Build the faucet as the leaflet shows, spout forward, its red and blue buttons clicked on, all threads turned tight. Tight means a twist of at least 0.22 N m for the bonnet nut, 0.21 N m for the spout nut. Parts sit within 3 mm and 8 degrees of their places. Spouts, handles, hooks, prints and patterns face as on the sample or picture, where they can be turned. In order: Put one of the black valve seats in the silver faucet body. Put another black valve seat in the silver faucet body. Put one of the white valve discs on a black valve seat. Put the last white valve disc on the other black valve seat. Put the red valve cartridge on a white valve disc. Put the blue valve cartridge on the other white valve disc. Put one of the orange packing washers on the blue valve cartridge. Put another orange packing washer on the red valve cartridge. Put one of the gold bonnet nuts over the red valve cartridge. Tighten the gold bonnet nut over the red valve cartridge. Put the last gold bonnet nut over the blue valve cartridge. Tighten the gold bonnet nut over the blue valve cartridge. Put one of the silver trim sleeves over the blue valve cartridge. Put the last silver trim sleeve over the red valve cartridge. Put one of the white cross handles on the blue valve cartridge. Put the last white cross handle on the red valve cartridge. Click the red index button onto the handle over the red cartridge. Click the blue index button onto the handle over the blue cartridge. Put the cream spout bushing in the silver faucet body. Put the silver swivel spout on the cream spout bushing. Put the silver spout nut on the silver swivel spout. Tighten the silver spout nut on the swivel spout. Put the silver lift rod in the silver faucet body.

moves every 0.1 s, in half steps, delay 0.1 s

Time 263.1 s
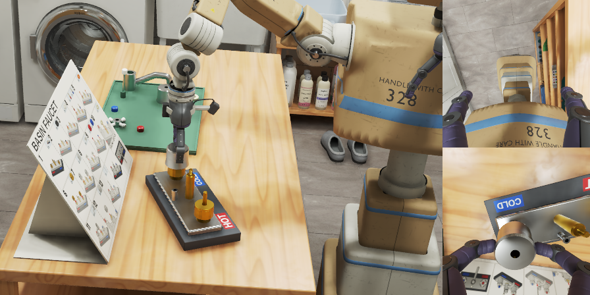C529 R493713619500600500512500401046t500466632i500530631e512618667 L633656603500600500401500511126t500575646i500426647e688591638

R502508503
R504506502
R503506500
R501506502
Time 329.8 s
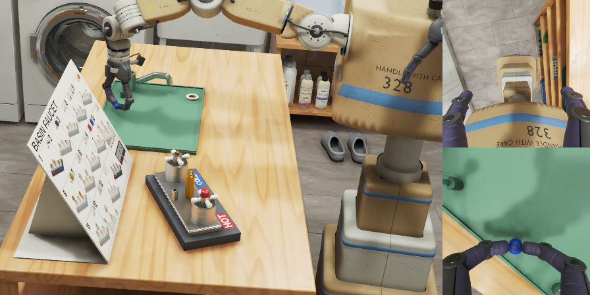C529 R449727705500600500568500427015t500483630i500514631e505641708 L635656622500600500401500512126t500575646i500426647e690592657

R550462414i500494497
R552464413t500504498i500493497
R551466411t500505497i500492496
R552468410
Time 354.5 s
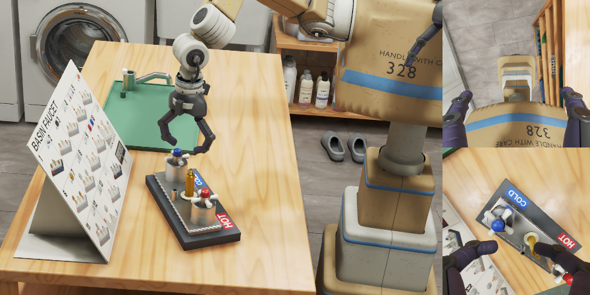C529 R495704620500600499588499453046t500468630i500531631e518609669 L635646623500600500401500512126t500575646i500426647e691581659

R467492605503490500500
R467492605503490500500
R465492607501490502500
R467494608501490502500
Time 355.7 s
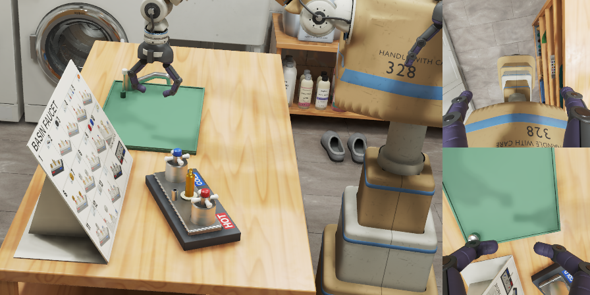C529 R472703685501600500597499475046t500468630i500531631e517607712 L635646622500600500401500512126t500575646i500426647e691581659

R465502607501490502500
R467502608501490502500
R465504607501490502500
R467506605501488502500
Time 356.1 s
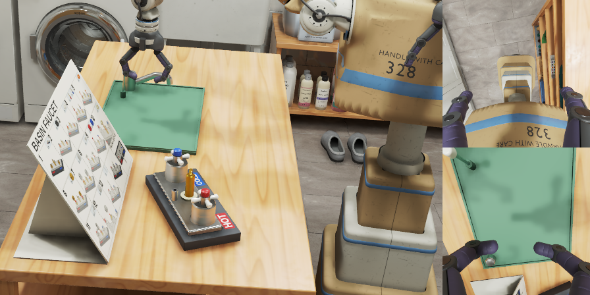C529 R463705710501600499599499483046t500468630i500531631e517609717 L635646622500600500401500512126t500575646i500426647e691581659

R467506603501490502500
R467506603501490502500
R466506601501490502500
R468506594501490502500
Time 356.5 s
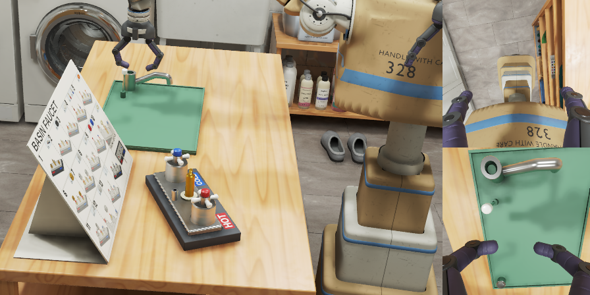C529 R456707730501600499600499490046t500468630i500531631e513618720 L635646622500600500401500512126t500575646i500426647e691581659

R477506575501492502500
R485506554501496502500
R495502529
hold
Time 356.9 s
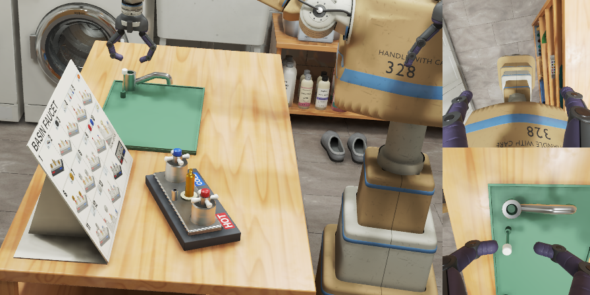C529 R451709745500600499600500495046t500468630i500531631e510627722 L635646623500600500401500512126t500575646i500426647e691581659

R503496500
hold
B499500500
B491498500
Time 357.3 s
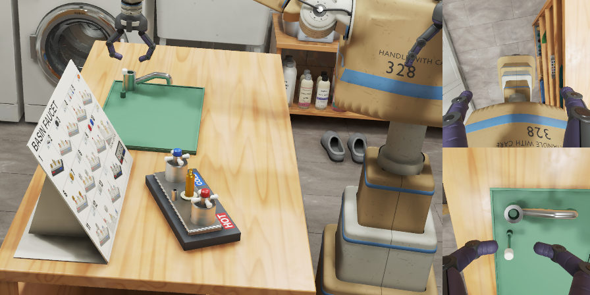C529 R451709745500600500600500495046t500468630i500531631e510627722 L635646622500600500401500512126t500575646i500426647e691581659

B479495500
B472494500
B477495500
hold
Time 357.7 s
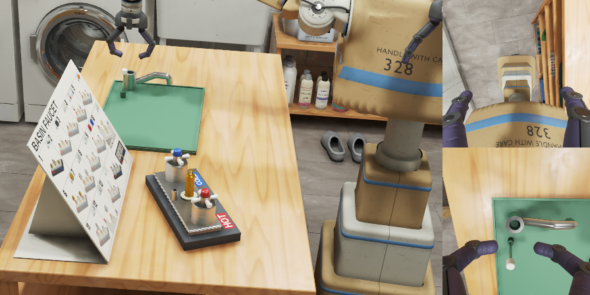C529 R450709754500600500600500495046t500468630i500531631e509628731 L634645632500600500401500512126t500575646i500426647e690581669

hold
hold
hold
hold
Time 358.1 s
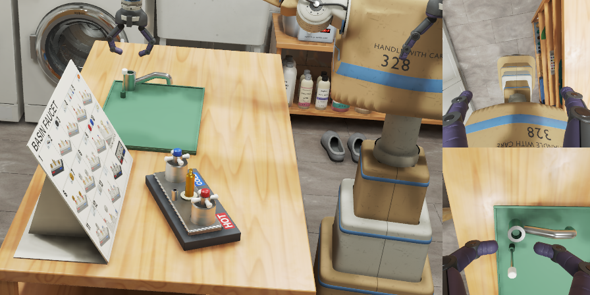C529 R450708754500600500600500495046t500468630i500531631e509627732 L634646632500600500401500512126t500575646i500426647e690581669

hold
hold
hold
hold
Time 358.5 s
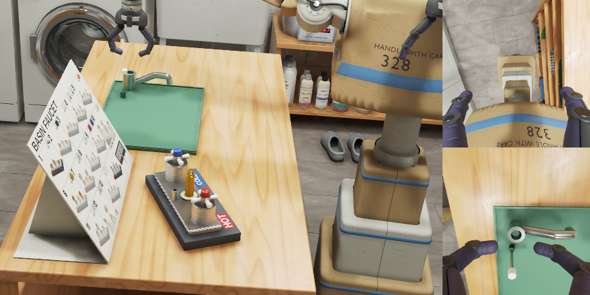C529 R450709755500600500600500495046t500468630i500531631e509627732 L634646633500600500401500512126t500575646i500426647e690581669

hold
R505508494500496500500t500500501i500499500
R505520486500492500500t500503500i500493498
R506534488500492500500t500502500i500499500
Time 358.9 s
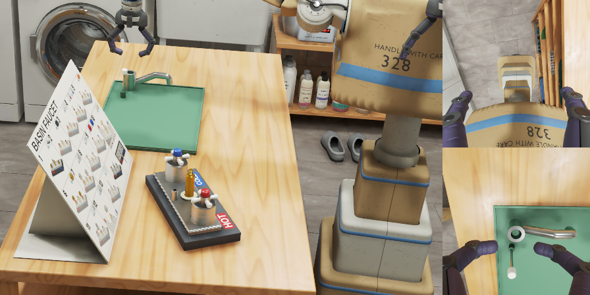C529 R450710754500600500600500497046t500468630i500530631e509628731 L634646633500600500401500512126t500575646i500426647e690581669

R504544495t500504498i500492497
R503546500t500501500i500502501
R503542500t500499500
R504530502
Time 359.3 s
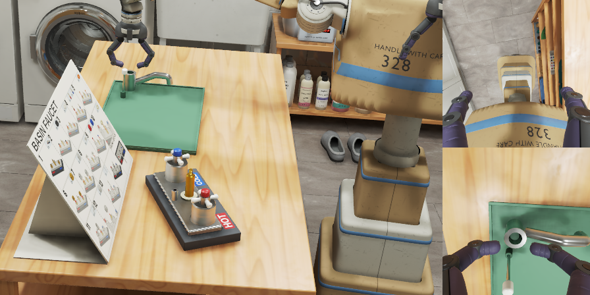C529 R450721753500600500600500500040t500471630i500527630e507634732 L634646633500600500401500512126t500575646i500426647e690581669

R504518499
R504508499i500501500
hold
hold
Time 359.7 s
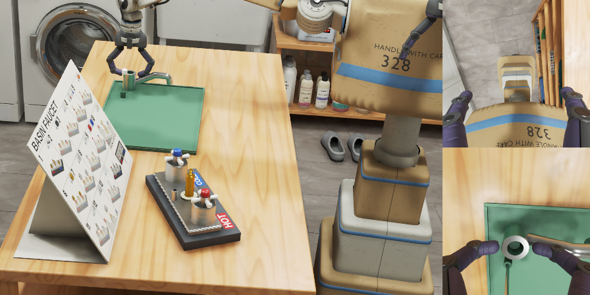C529 R450724752500600500600500500043t500470630i500529630e507636732 L634646633500600500401500512126t500575646i500426647e690581669

Ri500501500
hold
R504498502
R504498505
hold
Ri500501501
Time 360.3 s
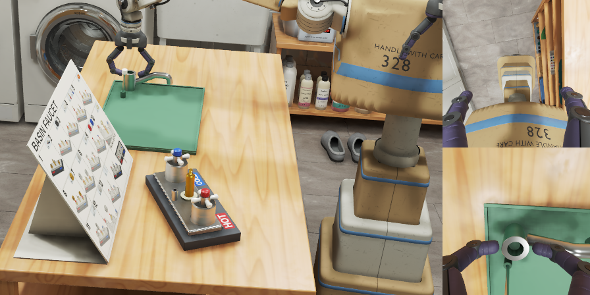C529 R450724753500600500600500500043t500469630i500529630e507636732 L634646633500600500401500512126t500575646i500426647e690581669

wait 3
Ri500502500
hold
hold
Rt500506500i500496500
hold
Rt500505500i500495500
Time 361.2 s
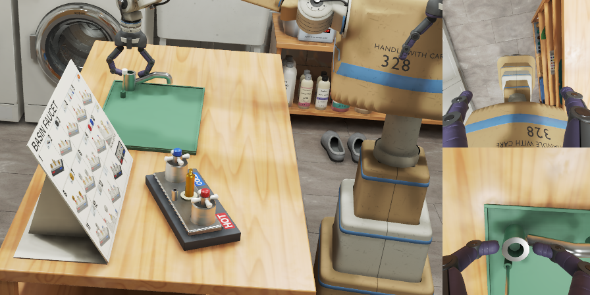C529 R450724753501600500600499500037t500473630i500527630e507636732 L634646633500600500401500512126t500575646i500426647e690581669

Rt500498500i500495500
Ri500495500
Ri500499500
Rt500506498i500491496
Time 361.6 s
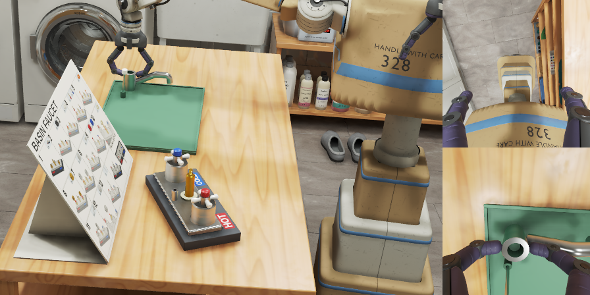C529 R450724753500600500600500500035t500472630i500523630e507636732 L634646633500600500401500512126t500575646i500426647e690581669

R503496500t500515494i500480489
Rt500520490i500472482
hold
Rt500520490i500471482
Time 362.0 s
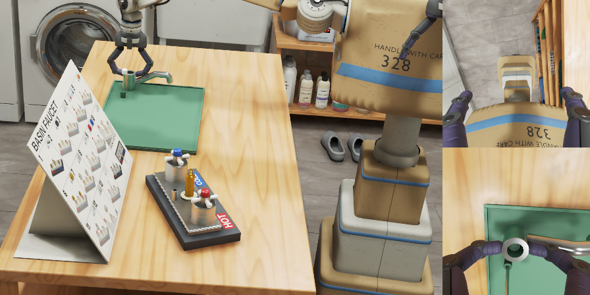C529 R450724753500600500600500500030t500475630i500522630e507636732 L634646633500600500401500512126t500575646i500426647e690581669

hold
Rt500520489
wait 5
R507496500
hold
hold
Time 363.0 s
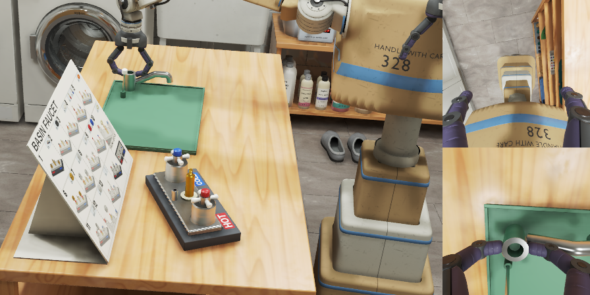C529 R450724753500600500600500500029t500475630i500521630e507635732 L634646633500600500401500512126t500575646i500426647e690581669

hold
hold
R504476499
R504454499
R506426498
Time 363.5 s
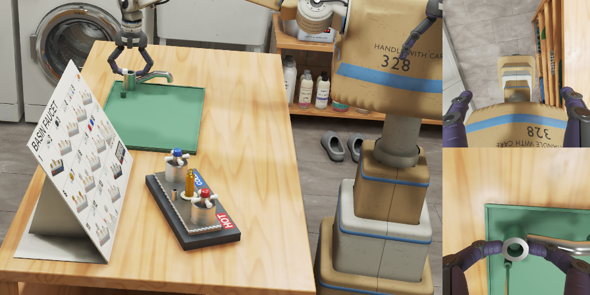C529 R450722753500600500600500500029t500475630i500521630e508632732 L634646633500600500401500512126t500575646i500426647e690581669

R510404490
R517402470500498500500
R523412445497496500500
R530436424497494500500
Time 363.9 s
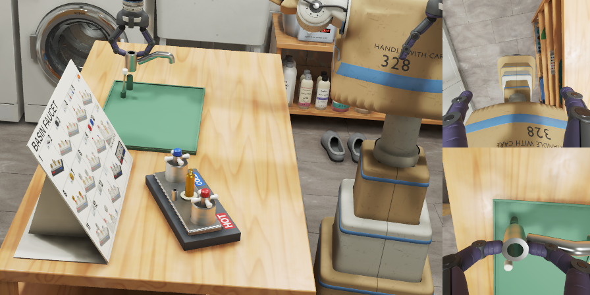C529 R453701746499600500600501501029t500475630i500521630e513616729 L634646633500600500401500512126t500575646i500426647e690581669

R535458413499492498500
R539478405499492498500
R540490404499492498500
R541492401499490498500
